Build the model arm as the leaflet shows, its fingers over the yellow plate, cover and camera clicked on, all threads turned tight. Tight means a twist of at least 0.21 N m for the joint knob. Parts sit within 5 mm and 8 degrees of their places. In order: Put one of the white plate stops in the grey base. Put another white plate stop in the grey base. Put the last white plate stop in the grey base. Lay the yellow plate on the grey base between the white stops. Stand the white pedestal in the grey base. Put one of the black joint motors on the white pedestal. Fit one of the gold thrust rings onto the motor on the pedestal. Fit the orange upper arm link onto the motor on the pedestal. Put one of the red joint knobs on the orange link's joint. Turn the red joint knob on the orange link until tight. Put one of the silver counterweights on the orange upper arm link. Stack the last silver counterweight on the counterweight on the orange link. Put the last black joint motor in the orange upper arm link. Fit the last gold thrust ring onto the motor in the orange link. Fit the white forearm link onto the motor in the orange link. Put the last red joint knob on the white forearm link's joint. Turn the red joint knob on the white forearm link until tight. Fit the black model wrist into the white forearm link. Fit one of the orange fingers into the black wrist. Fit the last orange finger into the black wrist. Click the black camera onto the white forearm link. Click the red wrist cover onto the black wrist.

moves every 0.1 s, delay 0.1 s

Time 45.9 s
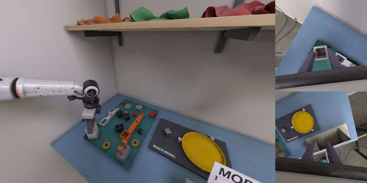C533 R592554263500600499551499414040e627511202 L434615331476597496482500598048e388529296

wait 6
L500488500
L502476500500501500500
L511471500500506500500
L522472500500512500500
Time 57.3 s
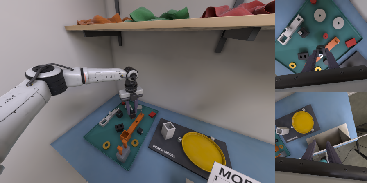C533 R592554263500600499551499414040e627511202 L496606352500600500592500538035e431530316

L544479477500503500500
L544478478500503499500
L544478478500503499500
L543478478500503500500
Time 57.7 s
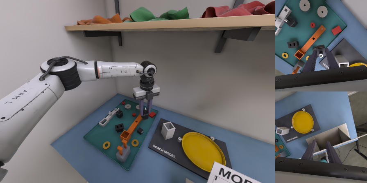C533 R592554263500600499551499414040e627511202 L516597342500600500594500534035e446525316

L544479478500503500500
L543481478500504499500
L541484479500503499500
L535494482500502500500
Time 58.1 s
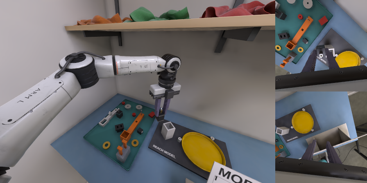C533 R592554263500600499551499414040e627511202 L533590333500600500596500530035e458523314

L528505486500502500500
L517514492
L508517496501501499500
L503512498
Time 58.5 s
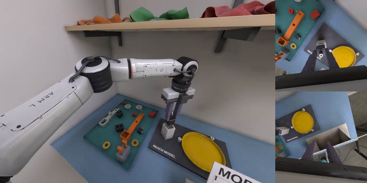C533 R592554263500600499551499414040e627511202 L543593328500600500596500528035e470524310

hold
hold
hold
L500500501
L500501501
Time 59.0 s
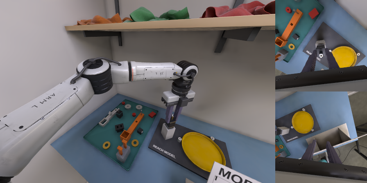C533 R592554263500600499551499414040e627511202 L544595328500600500596500527035e470526310

L500503500
L500504500
L499505500
L499505500
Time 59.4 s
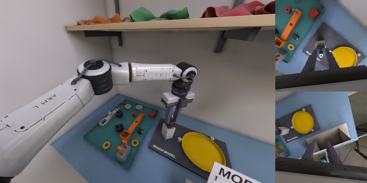C533 R592554263500600499551499414040e627511202 L544597328500600500596500527035e470526310

L500503500
hold
L500499500
hold
L500500500
L500507500
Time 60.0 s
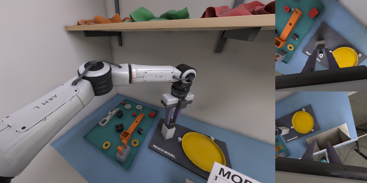C533 R592554263500600499551499414040e627511202 L544598328500600500596500527035e470527311

L500514500
L500517500
L500515500e502504500
L500508500
